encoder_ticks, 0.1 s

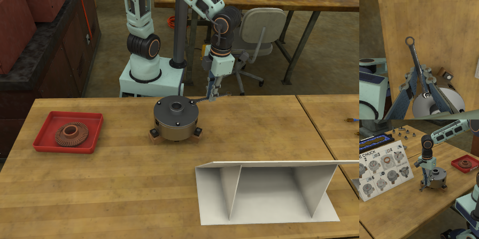R joints 22 10 84 115 -10 65 -52, 233 306 1002, -3 0 -100, 88 47 -3, 13. Torso joints 274. Base. Camera 929 265 1583, -68 -7 -73, -16 99 6
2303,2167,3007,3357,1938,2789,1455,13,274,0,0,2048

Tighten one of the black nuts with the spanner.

2228,2176,2924,3335,1917,2777,1566,0,274,0,0,2048
